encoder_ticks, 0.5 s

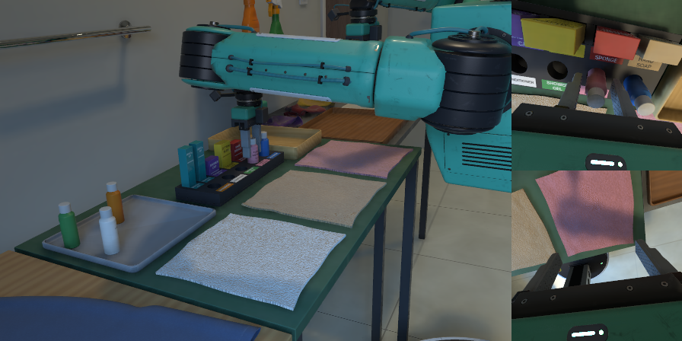R joints 114 60 -92 126 -69 98 -113, 431 -257 989, 0 0 -100, 0 -100 0, 110. L joints 96 11 -103 79 98 -80 73, 630 -18 812, 0 1 -100, 10 -99 -1, 43. Torso joints 492. Base. Camera -68 942 1173, 55 -77 -33, -82 -57 -6
3348,2729,999,3483,1262,3161,768,110,3141,2174,872,2951,3160,1143,2877,43,492,0,0,2048

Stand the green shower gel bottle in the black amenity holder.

3348,2729,1000,3483,1262,3162,768,110,3180,2181,887,2956,3194,1117,2872,46,492,0,0,2048
